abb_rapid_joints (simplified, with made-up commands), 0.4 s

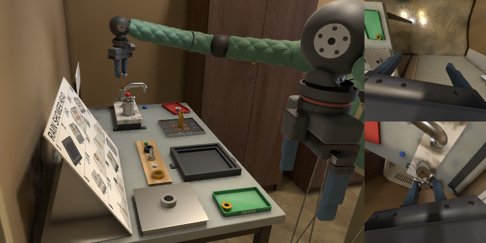R joints 85 51 -73 70 82 -100 54, 928 -516 175, 0 0 -100, 58 81 0, 32. L joints 96 83 -79 125 -80 103 -137, 560 469 252, 0 0 -100, 0 100 0, 110. Torso joints 622. Base. Camera 785 811 493, -10 -92 -38, -99 9 5
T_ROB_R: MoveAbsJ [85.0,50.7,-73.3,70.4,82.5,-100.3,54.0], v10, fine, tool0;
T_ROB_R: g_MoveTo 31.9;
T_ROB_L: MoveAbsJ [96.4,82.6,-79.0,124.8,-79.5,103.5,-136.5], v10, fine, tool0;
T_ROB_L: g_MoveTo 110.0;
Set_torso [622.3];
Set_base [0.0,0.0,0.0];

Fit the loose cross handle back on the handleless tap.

T_ROB_R: MoveAbsJ [84.3,51.9,-74.2,72.2,83.2,-99.1,54.7], v40, fine, tool0;
T_ROB_R: g_MoveTo 22.2;
T_ROB_L: MoveAbsJ [96.3,82.7,-79.1,124.9,-79.7,103.3,-136.5], v10, fine, tool0;
Set_torso [624.2];
